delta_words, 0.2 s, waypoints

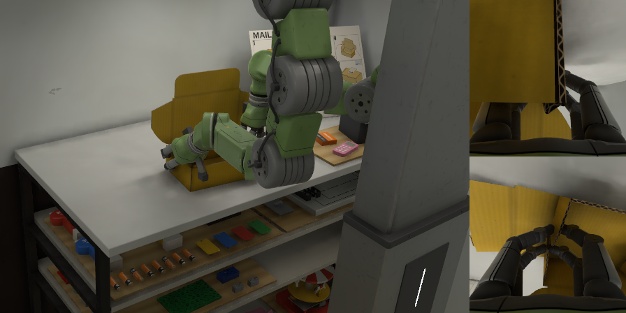R 112 789 1582, -2 100 1, -71 -1 -70, 0, tips 18 5 141, 18 18 145, -18 6 141, -18 -8 141. L -99 780 1489, -41 67 62, -84 0 -54, 19, tips 19 11 146, 18 -24 146, -18 -17 147, -18 10 147. Base. Camera 826, 3 45 89, 100 -8 0

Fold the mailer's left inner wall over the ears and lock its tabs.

R down 1 away 1 tipaway 0t499512491i500481493m500489494r500513494 L left 1 tipaway 0 close 17t500493497i500511497m500512495r500490495 B500500499
